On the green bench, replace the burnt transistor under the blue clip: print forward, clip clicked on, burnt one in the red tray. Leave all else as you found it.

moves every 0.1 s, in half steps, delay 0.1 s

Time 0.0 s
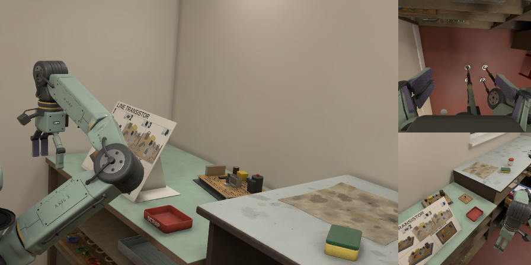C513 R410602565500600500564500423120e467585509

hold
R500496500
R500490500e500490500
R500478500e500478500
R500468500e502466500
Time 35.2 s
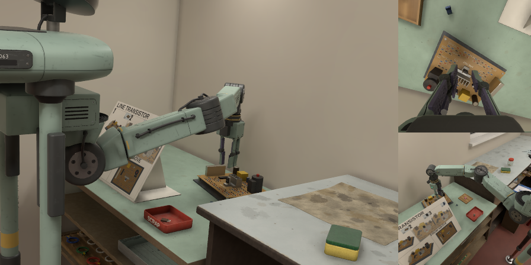C513 R540617656501600500414500551030e515561570

R477500430498426500500
R475500430498426502500
R477502430498424502500
R477502430500424502500
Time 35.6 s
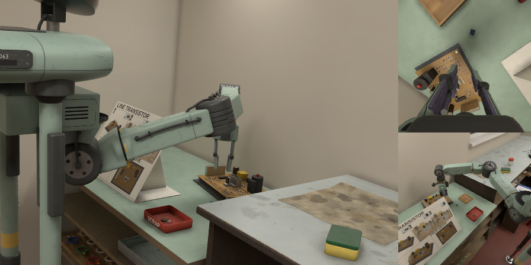C513 R536617643501600500400501506030e521558553

R477502430498424502500
R477500432498426500500
R477506436498426500500
R482512443498428502500
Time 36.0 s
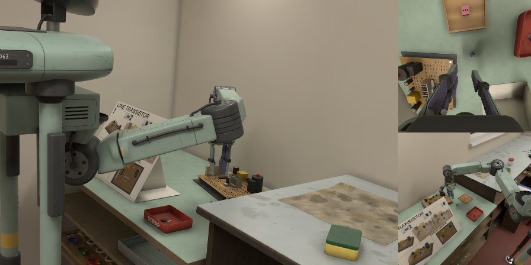C513 R530617627501600501415502448030e525558538

R489528463498432502500
R494542480498436502500
R496546494498448502500
R500538498500462500500
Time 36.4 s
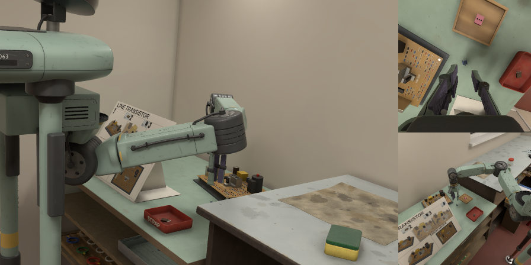C513 R528622620501600500445501417030e527563530

R500528500500476500500
R500522500500486500500
R500516500
R500512500
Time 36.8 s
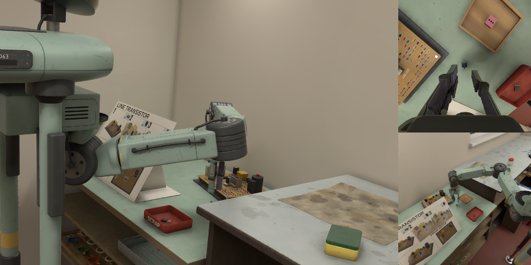C513 R528629620500600500463500407030e528567530

R500508500
R500504500500500500500
hold
hold
R500510500
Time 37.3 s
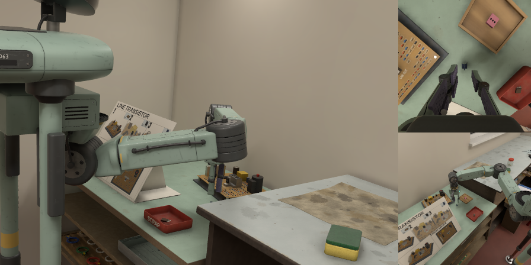C513 R528631620500600500464500407030e528568529

R500522500
R500534500
R502538500
R502536500
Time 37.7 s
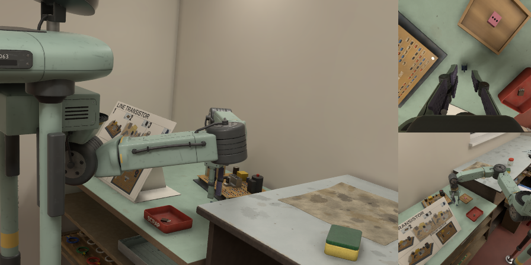C513 R528635620500600500464500407030e528570530

R500528500500498500500
R498516500
hold
hold
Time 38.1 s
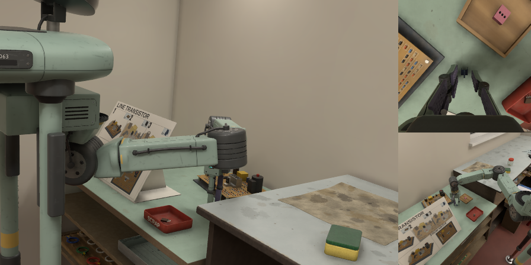C513 R528640620500600500464500407030e529573530

R502500500500500500470
hold
hold
hold
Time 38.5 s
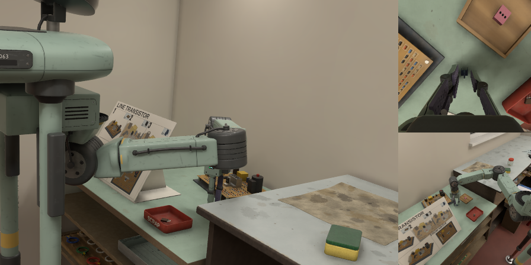C513 R529641620500600500464500407023e529573530

hold
hold
hold
hold
